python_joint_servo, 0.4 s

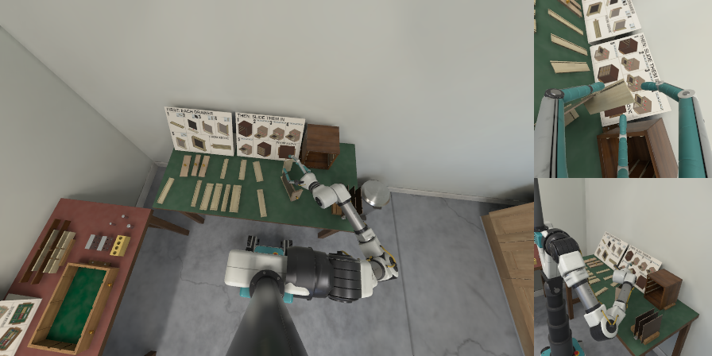R joints 4 45 -21 121 -137 35 -118, 547 -70 231, 75 54 -38, 66 -60 45, 79, tips 0 -47 199, 40 23 199, -40 23 199. Torso joints 480. Base. Camera 33 -3 1182, 40 5 -92, 12 -99 0
arm.servo_j([0.074, 0.789, -0.361, 2.118, -2.387, 0.603, -2.056])
arm.gripper.move(0.079)
arm.move_thumb(0.000, -0.047, 0.199)
arm.move_index(0.040, 0.023, 0.199)
arm.move_middle(-0.040, 0.023, 0.199)
torso.move(0.480)
base.move(0.000, 0.000, 0.000)

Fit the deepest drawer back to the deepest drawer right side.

arm.servo_j([0.632, 0.799, -0.652, 2.044, -2.187, 1.214, -2.391])
arm.gripper.move(0.080)
arm.move_index(0.039, 0.023, 0.199)
arm.move_middle(-0.039, 0.023, 0.199)
